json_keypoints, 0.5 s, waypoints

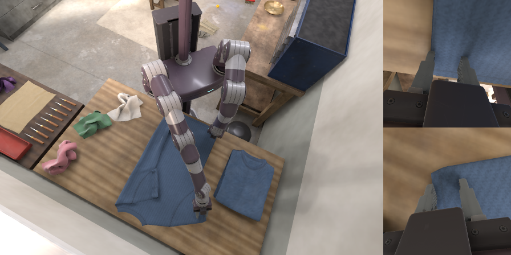R 709 -207 820, 54 -16 -83, -30 -96 -1, 38. L 310 72 816, -13 15 -98, -76 -64 0, 39. Base. Camera 564 -284 1884, -31 21 -93, 40 91 7
{"right": {"points": [644.1, -187.1, 919.0, 717.3, -178.7, 819.9, 700.0, -234.4, 819.5]}, "left": {"points": [325.5, 53.3, 933.9, 287.8, 52.7, 816.3, 332.7, 90.5, 816.3]}, "base": [0.0, 0.0, 0.000]}

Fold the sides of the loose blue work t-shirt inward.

{"right": {"points": [641.2, -192.4, 910.6, 711.8, -189.3, 810.9, 698.0, -233.7, 810.6]}, "left": {"points": [322.8, 51.6, 931.3, 289.4, 54.3, 813.7, 325.5, 84.7, 813.6]}, "base": [0.1, 0.0, 0.000]}
